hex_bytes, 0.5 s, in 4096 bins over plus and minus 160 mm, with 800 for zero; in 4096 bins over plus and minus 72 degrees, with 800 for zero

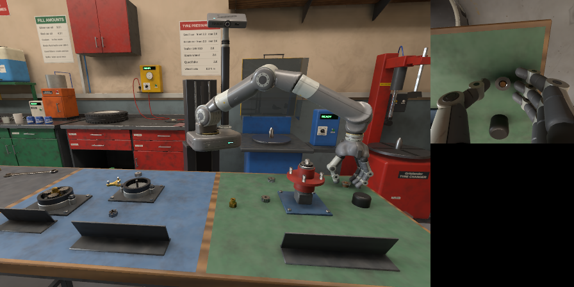R 561 378 786, 0 100 0, 98 0 -20, 50, tips 0 -38 176, 30 35 178, 0 35 178, -30 35 178. Base. Camera 1261, 0 26 96, 100 1 0

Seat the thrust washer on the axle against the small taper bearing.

800807851800800800B2780083B8018007CC8008007CC8018007D2801800800800
